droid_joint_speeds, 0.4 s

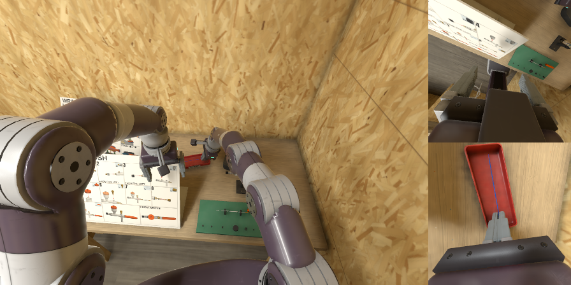R joints -5 70 23 34 -156 -38 -104, 667 -76 32, 28 28 -92, 96 0 29, 2. L joints -19 15 5 107 0 53 19, 407 72 291, 0 0 -100, 0 -100 0, 94. Torso joints 795. Base. Camera 23 -14 813, 68 -12 -72, -17 -99 0

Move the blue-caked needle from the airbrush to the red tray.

[-0.02, 0.08, -0.02, -0.03, -0.05, 0.05, 0.05, 1.00, 0.00, 0.01, 0.00, -0.01, 0.00, 0.00, 0.00, 0.00, 0.000, 0.000, 0.000, 0.000]
